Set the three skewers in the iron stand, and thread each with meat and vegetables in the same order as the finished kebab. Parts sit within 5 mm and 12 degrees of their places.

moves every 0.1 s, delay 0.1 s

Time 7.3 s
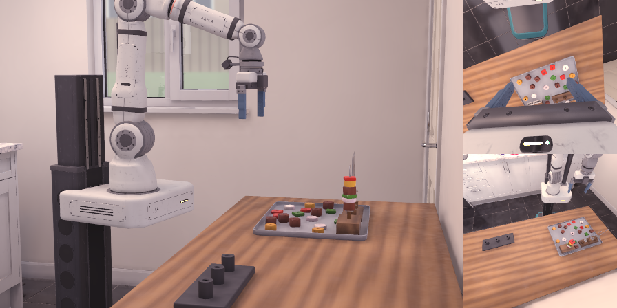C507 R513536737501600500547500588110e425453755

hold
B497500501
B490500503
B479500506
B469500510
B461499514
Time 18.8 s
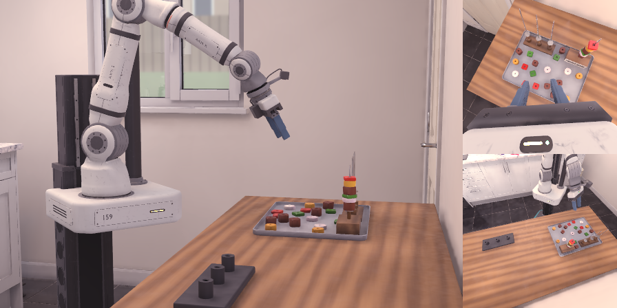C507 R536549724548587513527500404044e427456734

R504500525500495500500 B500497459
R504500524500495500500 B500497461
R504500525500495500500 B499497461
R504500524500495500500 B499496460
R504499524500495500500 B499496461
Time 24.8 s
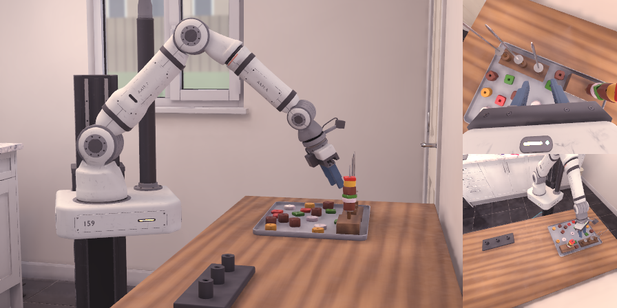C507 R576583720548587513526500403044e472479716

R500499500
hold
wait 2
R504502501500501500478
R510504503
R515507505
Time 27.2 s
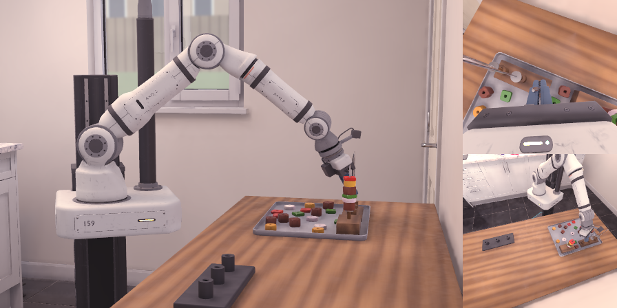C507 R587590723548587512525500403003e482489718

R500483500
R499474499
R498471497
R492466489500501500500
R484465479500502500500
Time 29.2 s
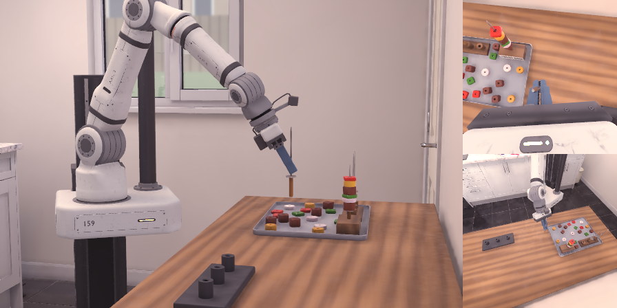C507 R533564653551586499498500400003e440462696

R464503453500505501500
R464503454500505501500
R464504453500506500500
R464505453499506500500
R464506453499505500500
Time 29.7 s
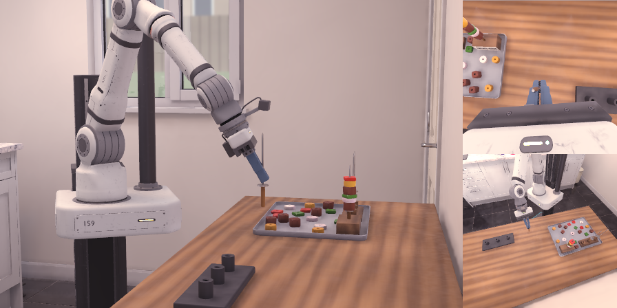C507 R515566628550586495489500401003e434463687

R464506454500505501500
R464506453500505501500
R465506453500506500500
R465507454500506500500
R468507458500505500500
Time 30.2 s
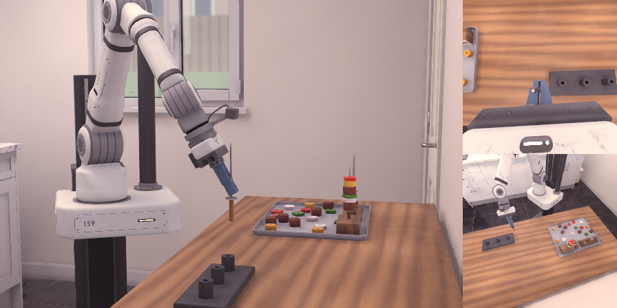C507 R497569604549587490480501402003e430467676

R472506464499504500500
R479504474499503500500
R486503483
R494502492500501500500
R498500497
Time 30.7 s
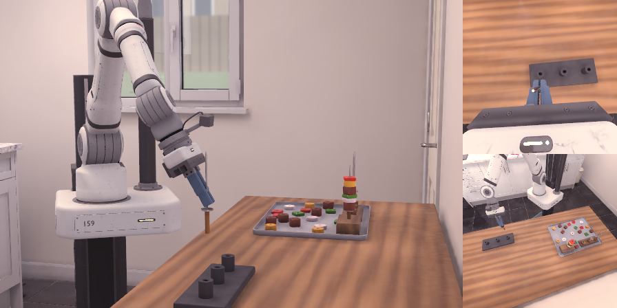C507 R487571592549586488475500403003e427470669

hold
R500499500
hold
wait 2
R508500499
R517501497
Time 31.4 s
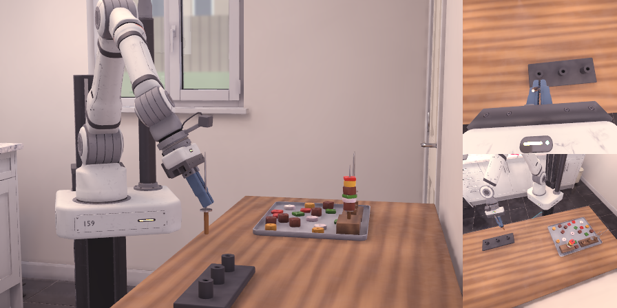C507 R487571591549586488475500403003e427470669

R525507495500500501500
R527513495
R520520497
R511522499
R503519499
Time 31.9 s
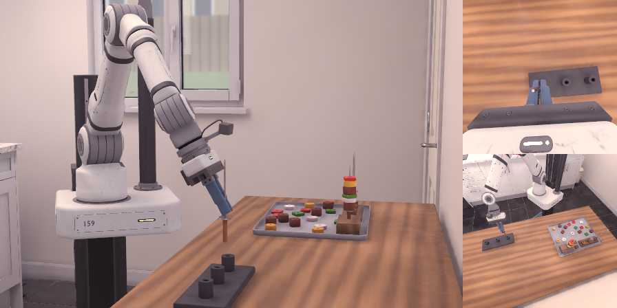C507 R498577589548587488475500403003e434476664

R500515500
R500513500
R500513501
R500516500
R500517500
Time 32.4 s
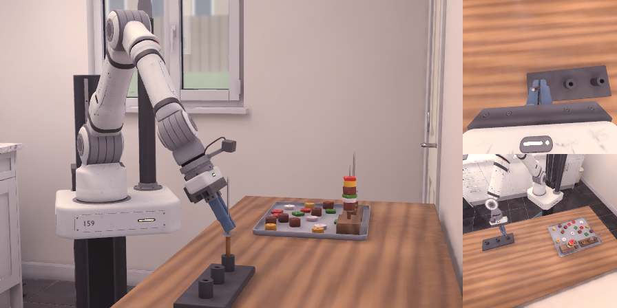C507 R499585589548587488475500403003e436479661

R499515500
R499511500
hold
R500503500
hold
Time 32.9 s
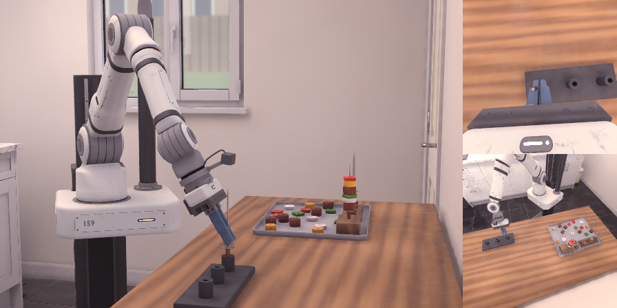C507 R498590589549587487475500403003e437480659

hold
R500503500500500500527
hold
hold
hold
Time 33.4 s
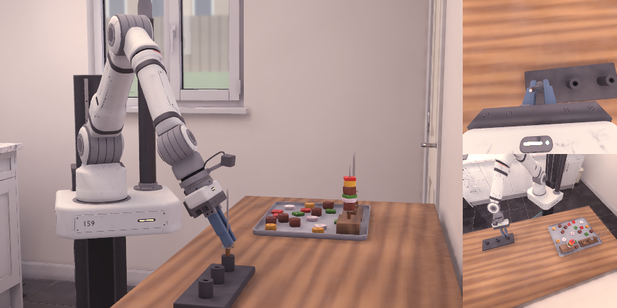C507 R498591589549587488475500403022e437481659

hold
hold
R497497501500500500514
R490494503
R481489506
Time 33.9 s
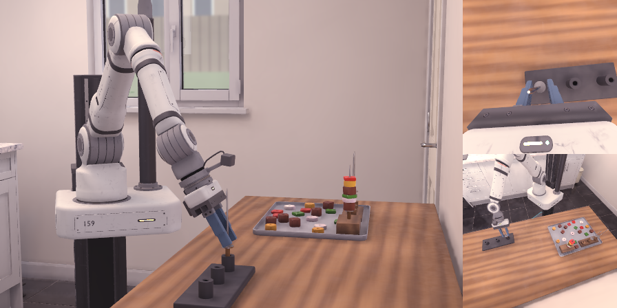C507 R497590590548587487475500403037e436480659

R472484510
R477480520500498500500
R492479535500496500500
R511482546500494500500
R523486549500494501500
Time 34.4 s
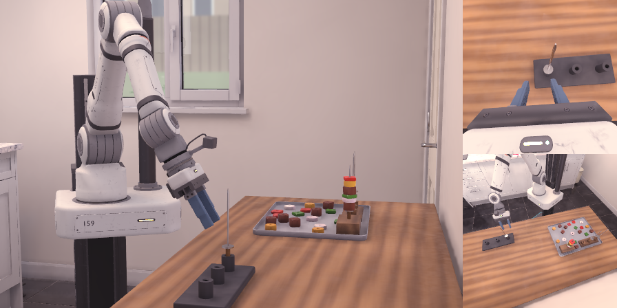C507 R491581603549586489479500402044e430470671

R528488548500493501500
R529488548501493500500
R529488549501493500500
R529489548501494500500
R530489548500494500500
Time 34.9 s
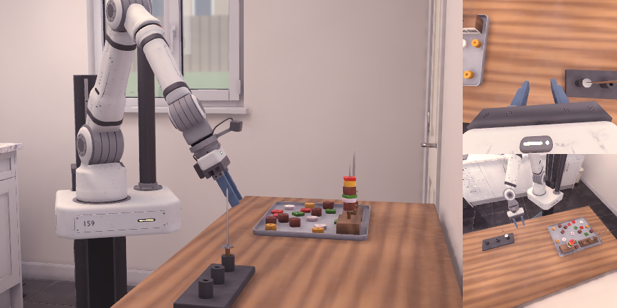C507 R505575628549587495491500400044e433464685

R530490548500493500500
R530491549500493499500
R530493549501493499500
R530494548501493500500
R530495548500493500500
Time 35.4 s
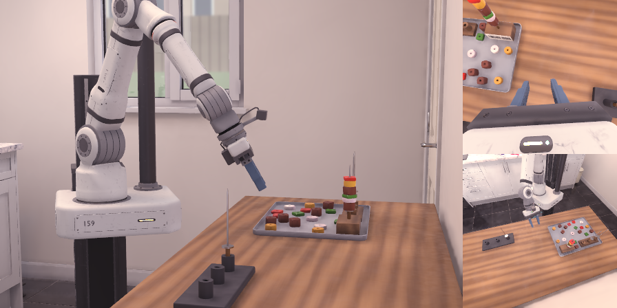C507 R520571653550587501503500400044e435461696

R530497549500494500500
R530498550500494500500
R530500549500493500500
R530501548500493499500
R530502549501493499500
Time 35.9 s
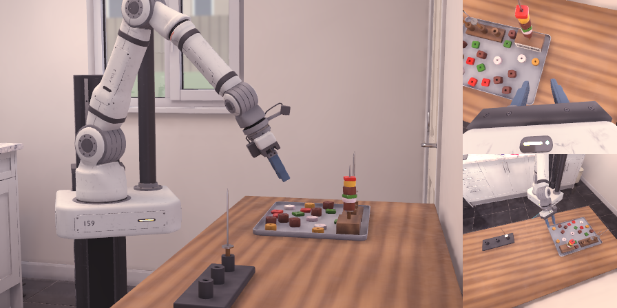C507 R536571678549587506514499401044e441462703

R529503549501494500500
R530505549500494500500
R530506549500493500500
R530506549501493499500
R529506548501493499500
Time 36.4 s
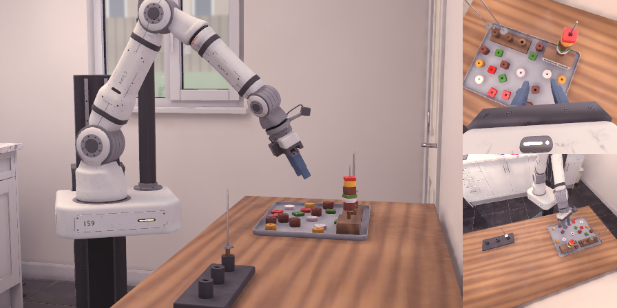C507 R551573704548587513526500403044e452465710

R530507547500494500500
R531507547500494500500
R534510544500495500500
R538513539501496500500
R540515532501497499500
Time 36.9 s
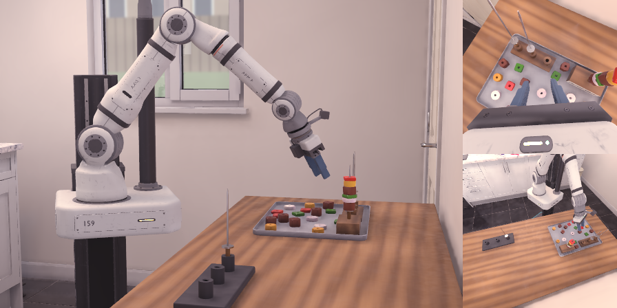C507 R568578727546587517535500406044e466474718

R538515524500498499500
R530513516
R522509509
R513505505
R505502502
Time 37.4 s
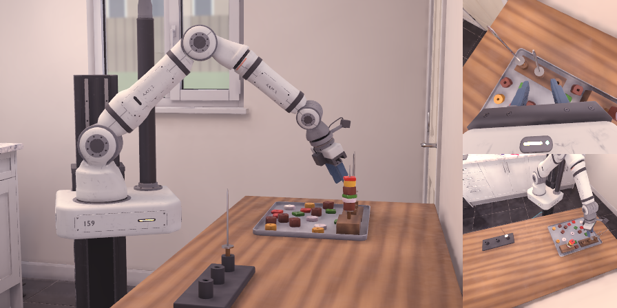C507 R582584735546587518536500407044e477484722

hold
hold
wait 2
R506502502500500500478
R511505504
R516509506
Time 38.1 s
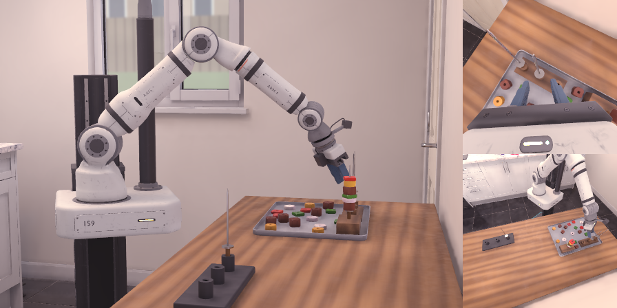C507 R584584735547587518536500407038e479486722

R518510507
R514511505
R508511503
R502507501
hold
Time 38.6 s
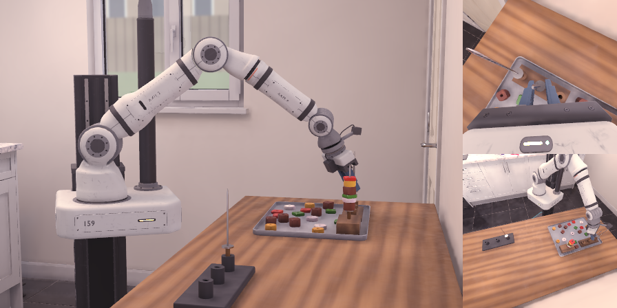C507 R590590738546587518536500407022e484492723

hold
R500499500500500500478
hold
hold
hold
hold
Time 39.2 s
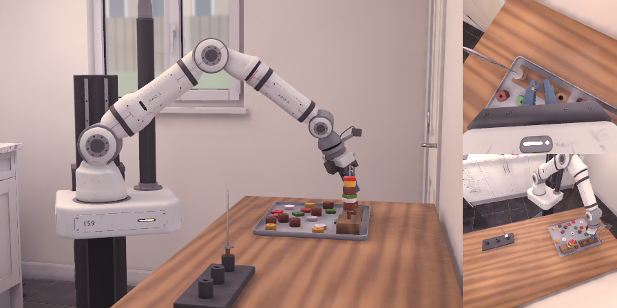C507 R590590738547587518536500407006e484492723

hold
hold
hold
R500492499
R500483499
R500474499
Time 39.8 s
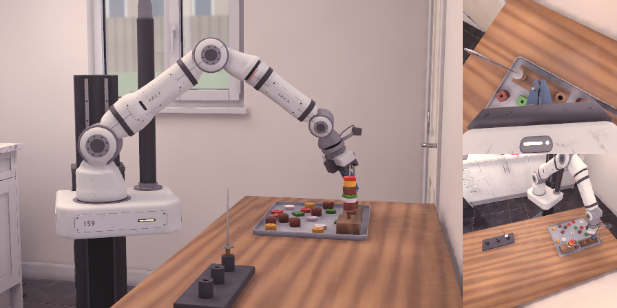C507 R590587738547587518536500407002e483490723

R498471498
R492467489500501500500
R483468478500502500500
R473476466501503500500
R466488459500504501500
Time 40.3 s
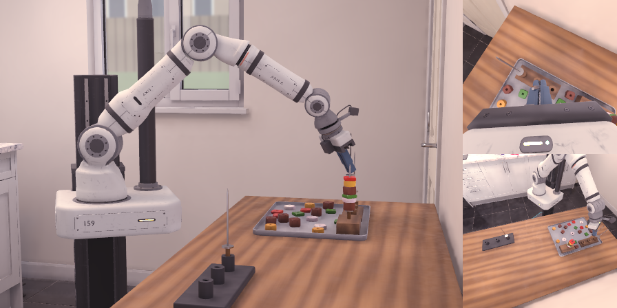C507 R584572730547586517534500406002e473480719

R463496455500505501500
R463497454500505500500
R463497454500505500500
R463497454500505500500
R463497454500505501500
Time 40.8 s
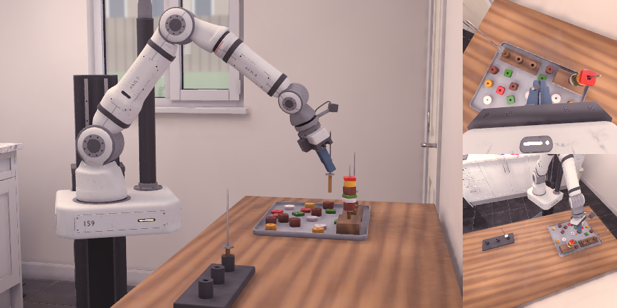C507 R565570706549586513526500403002e460470711

R463497454499505501500
R463497454499505501500
R463497455500505500500
R463497454500505500500
R463497454500505500500
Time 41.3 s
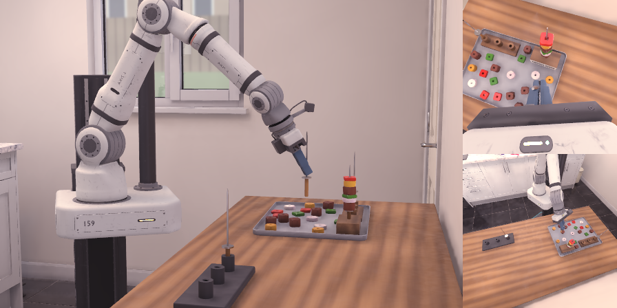C507 R546569682550586509517500401002e447464704

R463497454500505501500
R463497454500505501500
R464497454499505500500
R464497454499505500500
R464497454500505501500
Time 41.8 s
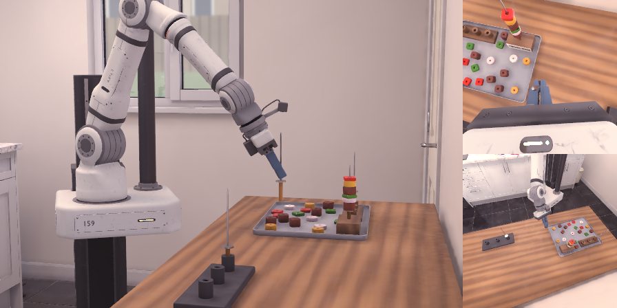C507 R527567659550586504508500400002e437461698

R464498453500505501500
R465499452500505500500
R466500452500505500500
R467500452500506500500
R468501451499506501500
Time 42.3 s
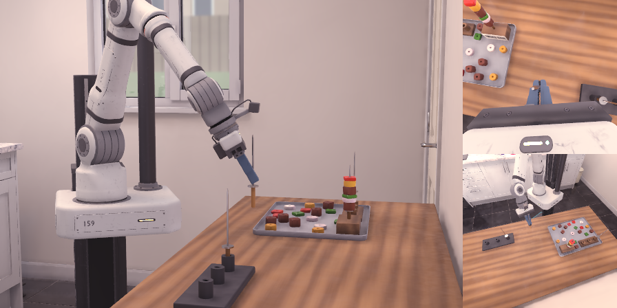C507 R509567634550586500499501400002e431461690

R469501450499505501500
R469502450500505500500
R471503448500506500500
R472504448500506500500
R475506447499505500500
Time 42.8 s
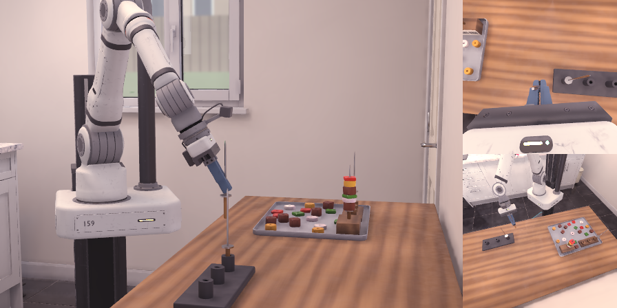C507 R494568608550587495489501401002e428466677

R477508446499505500500
R480509445500506500500
R484511446500506500500
R490513450499505500500
R495513457499505500500
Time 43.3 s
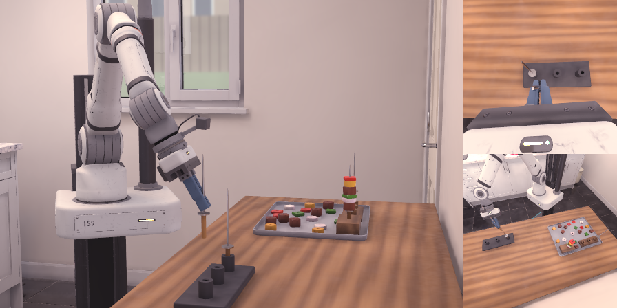C507 R485573580549587491481500402002e427476660

R499510469
R501507480500502500500
R501504490
hold
hold
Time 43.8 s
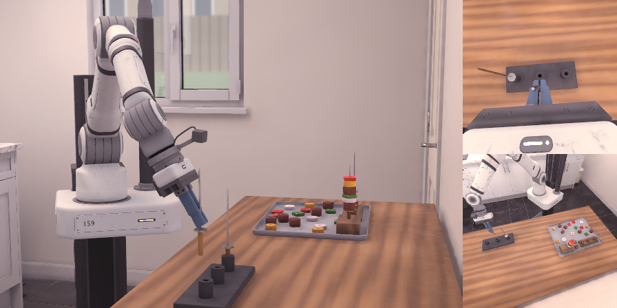C507 R485577570549587489477501403002e428482653

hold
hold
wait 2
R506499500
R511500499
R517501497
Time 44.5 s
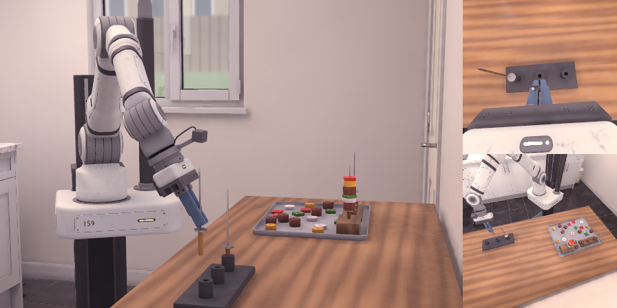C507 R486576570549587489477500403002e429483653

R520502496
R517505497499500500500
R511510499
R504512500
R500513500
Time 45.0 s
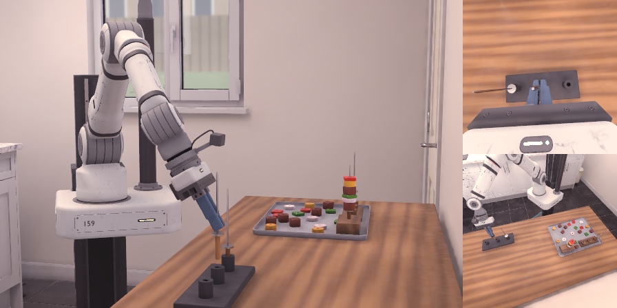C507 R494579569549587488477500403002e433486651

R500513500
R500513500
R500516500
R500518500
R500515500
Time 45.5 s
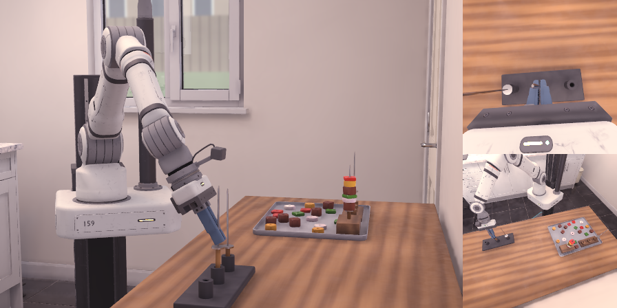C507 R494587569549587488477500403003e434489648

R500510500
R500505500
hold
hold
R500502500501500500527
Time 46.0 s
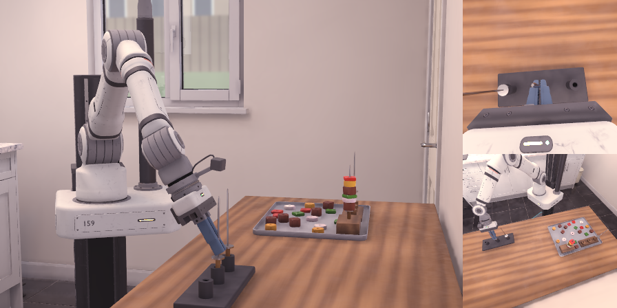C507 R494590569549586488477500403003e435490648

hold
hold
hold
hold
hold
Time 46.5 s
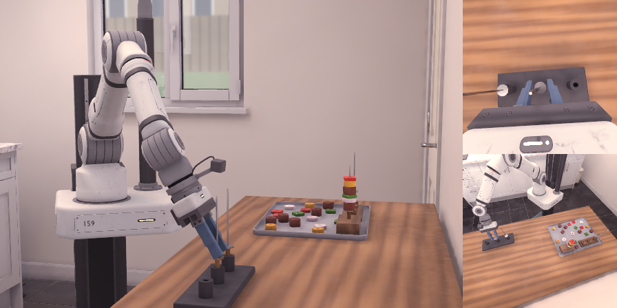C507 R494591569549587489477500403030e435491647

R496498501499500500514
R490494503
R480489506
R472483510
R473480520501499500500
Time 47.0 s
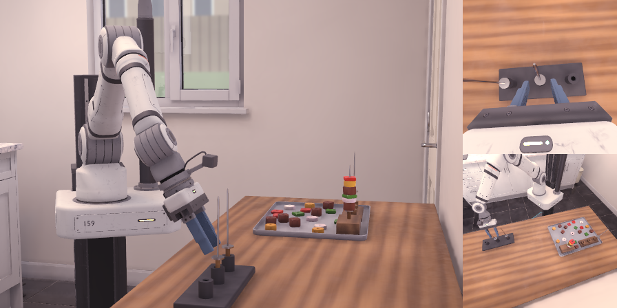C507 R487587571549586488477500403044e430486650

R483477535501497501500
R498479547500495501500
R509481552500494500500
R515484553500494500500
R518485553501494500500
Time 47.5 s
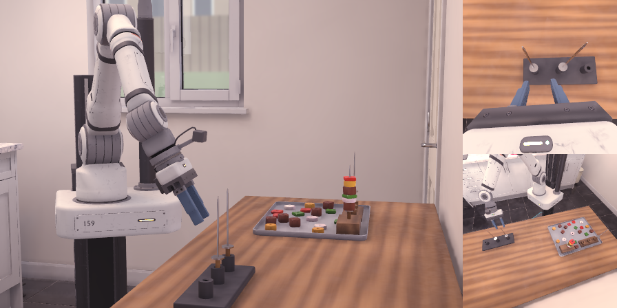C507 R485577593549587492485499401044e427472666

R520487553501494500500
R522490553500494500500
R524493552500494500500
R525494552500494500500
R526496551501494500500
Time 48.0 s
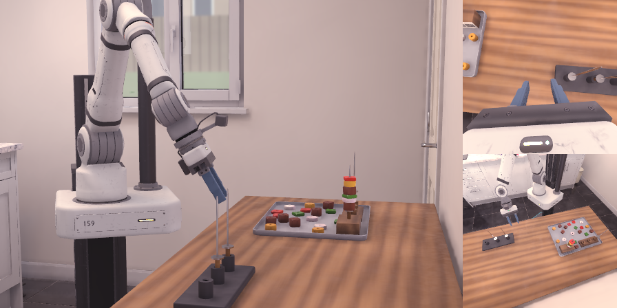C507 R497572620550587497495499400044e428463682

R527497550501494500500
R528498550501494500500
R528499550500494500500
R529499550500494500500
R529500550500494500500
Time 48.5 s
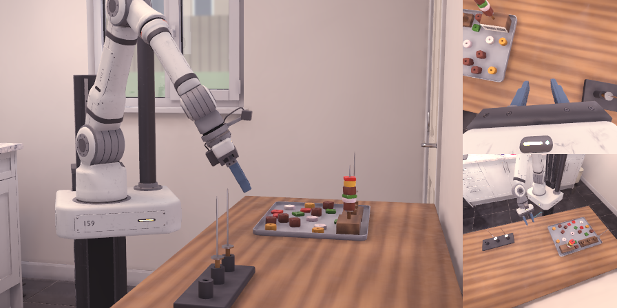C507 R511572646549587502505499400044e432460694

R530501549501494500500
R530501549501494500500
R530502549500494499500
R530502549500494499500
R530502549500494500500
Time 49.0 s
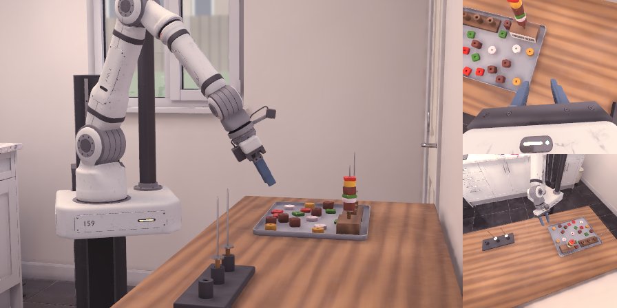C507 R526573672549587507516500401044e437460701

R531502548500494500500
R531503548501494500500
R531503548501494499500
R530503548500494499500
R530503548500494500500
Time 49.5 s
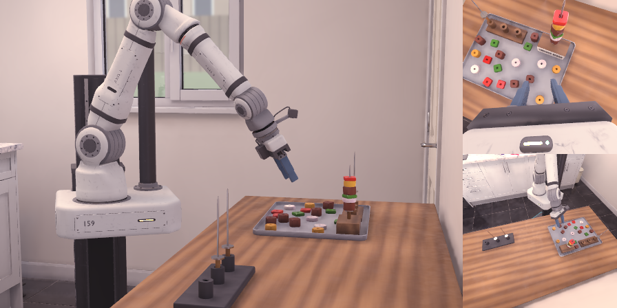C507 R542574697548587513526500403044e446463708

R531502548500494500500
R531502548501494500500
R531502548501494500500
R530503548500494499500
R531504548500494499500
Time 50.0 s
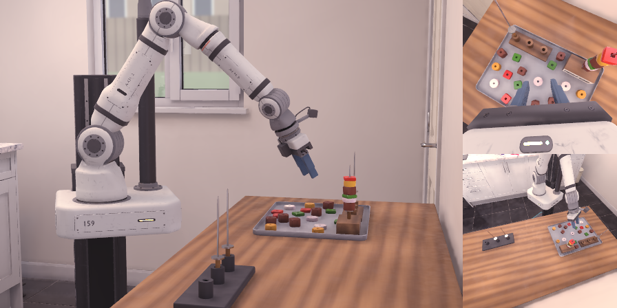C507 R558575722546587518536500407044e458468716

R532505547500495500500
R535507544501496500500
R538510540501496500500
R539513534
R536515526500498499500
